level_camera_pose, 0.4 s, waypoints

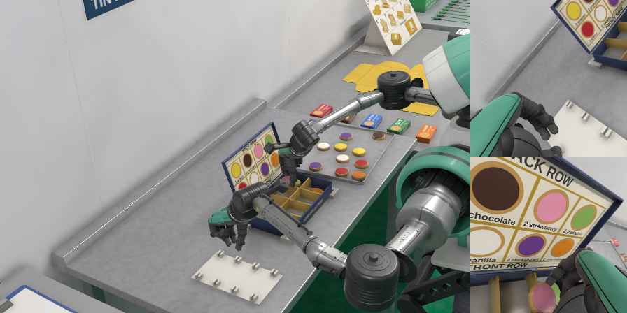R 88 1023 1610, 1 100 0, -31 1 95, 25, tips 15 19 124, 15 74 126, 6 44 67, -10 41 59, -22 40 54. L -69 959 1232, 0 100 1, 60 0 -80, 14, tips 15 -32 124, 23 -62 126, 7 -61 125, -10 -40 66, -21 -39 59. Base. Camera 1089, -4 50 86, 100 7 0
R522756652501600500469501595025t500500500i500500500m500500500r500500500l500500500 L483740558500600501560500420014t500500500i500500500m500500500r500500500l500500500 B500500500

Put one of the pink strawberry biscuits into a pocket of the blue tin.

R517756648500600500469501595010t500506499i501494499r500499501l500500501 L483740558500600501560501420014
